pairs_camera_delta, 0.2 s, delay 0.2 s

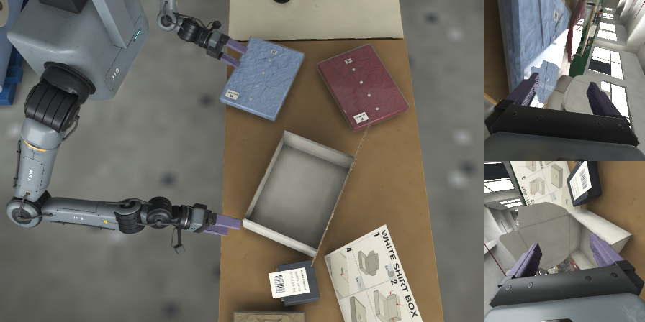R -35 191 1394, 92 24 30, -37 30 88, 94. L -7 -378 1757, 89 45 8, 23 -29 -93, 93. Base. Camera 1603, -5 -38 -92

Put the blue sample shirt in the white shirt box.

R: position x=+0 y=+0 z=+0 rotation rx=+0.0 ry=+0.0 rz=+0.0 | L: position x=-44 y=-33 z=+21 rotation rx=-1.8 ry=+8.2 rz=-3.0 | base forward=+0 left=+0 turn_left=+0.0
